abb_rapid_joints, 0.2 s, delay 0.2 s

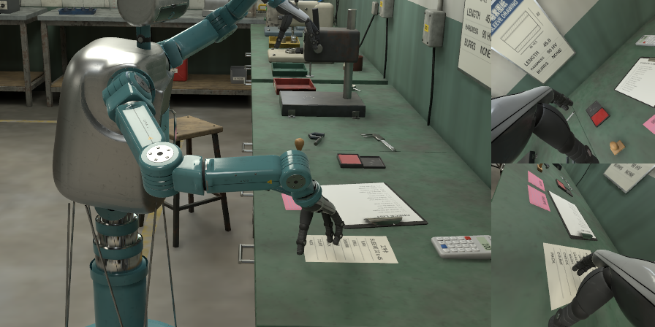R joints 50 63 -33 76 91 -68 -46, 541 -450 35, -2 -4 -100, 73 68 -4, 92, tips 15 -7 124, 21 100 125, 4 101 125. L joints 123 49 -70 98 82 -100 47, 526 255 381, 0 0 -100, -100 0 0, 96, tips 15 12 123, 21 -106 124, 4 -106 125. Torso joints 246. Camera 374 -1931 705, 0 95 -31, 100 0 2
T_ROB_R: MoveAbsJ [50.4,63.3,-33.4,75.6,91.5,-68.0,-45.9], vmax, fine, tool0;
T_ROB_R: g_MoveTo 92.2;
T_ROB_R: Set_thumb [15.4,-6.7,124.1];
T_ROB_R: Set_index [21.1,100.4,125.3];
T_ROB_R: Set_middle [4.1,100.7,125.3];
T_ROB_L: MoveAbsJ [122.5,49.2,-69.7,98.4,81.9,-100.1,46.9], vmax, fine, tool0;
T_ROB_L: g_MoveTo 96.0;
T_ROB_L: Set_thumb [15.2,12.0,123.1];
T_ROB_L: Set_index [21.2,-105.7,124.2];
T_ROB_L: Set_middle [4.1,-106.2,125.3];
Set_torso [245.9];

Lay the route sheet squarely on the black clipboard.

T_ROB_R: MoveAbsJ [51.2,62.0,-33.9,73.4,91.3,-69.3,-47.1], vmax, fine, tool0;
T_ROB_R: g_MoveTo 91.9;
T_ROB_R: Set_thumb [15.3,-6.3,124.5];
T_ROB_R: Set_middle [4.1,100.5,125.3];
T_ROB_L: MoveAbsJ [122.5,49.3,-69.7,98.5,81.9,-100.2,46.9], vmax, fine, tool0;
